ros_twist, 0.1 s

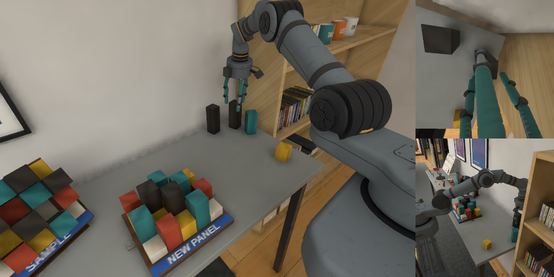R 704 -237 129, 13 -5 -99, 84 -52 14, 72. Base. Camera 89 398 557, 65 -49 -57, -63 -77 -5

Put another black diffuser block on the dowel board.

twist: {linear: {x: -0.005, y: -0.005, z: 0.003}, angular: {x: 0.03, y: -0.02, z: 0.00}}
gripper: {position: 0.032}
cmd_vel: {linear: {x: 0.000, y: 0.000}, angular: {z: 0.00}}
